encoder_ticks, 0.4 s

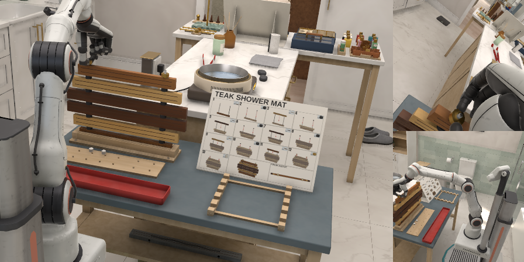R joints -20 16 67 -34 74 2, 697 207 314, 0 0 -100, 100 0 0, 9, tips 24 44 155, 26 86 156, 9 63 99, -14 59 88, -30 58 80. Torso joints 284. Base. Camera -880 -625 856, 88 23 -41, 28 -96 7
1817,2227,2810,1658,2887,2072,9,24,44,155,26,86,156,9,63,99,-14,59,88,-30,58,80,284,0,0,2048

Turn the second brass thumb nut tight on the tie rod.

1816,2227,2810,1657,2888,2073,18,24,39,155,25,92,156,9,63,98,-14,59,88,-30,58,80,285,0,0,2048
